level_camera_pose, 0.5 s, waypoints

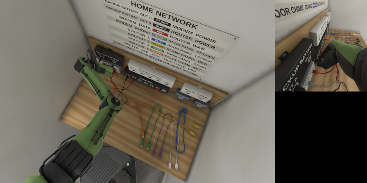R -171 1064 506, 17 85 49, 90 7 -43, 1, tips 16 35 124, 17 56 126, 6 45 62, -10 43 55. Base. Camera 2063, -1 95 31, 100 1 0
R457766377517585549590507457001t500500500i500500500m500500500r500500500 B500500500

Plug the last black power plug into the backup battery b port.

R458766380517585550588509454000t502515495i502486494r500499501
